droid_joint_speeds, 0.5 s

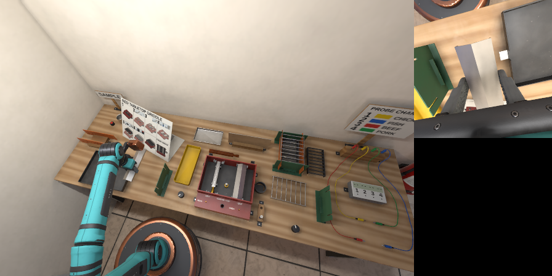R joints -25 -19 112 1 87 19, 427 174 1010, -1 1 -100, -11 99 1, 52. Base. Camera 240 -417 1957, 46 24 -86, 35 -94 -7

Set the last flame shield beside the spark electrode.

[0.61, 0.00, 0.02, 0.00, -0.02, -0.61, 0.62, 0.000, 0.000, 0.000]
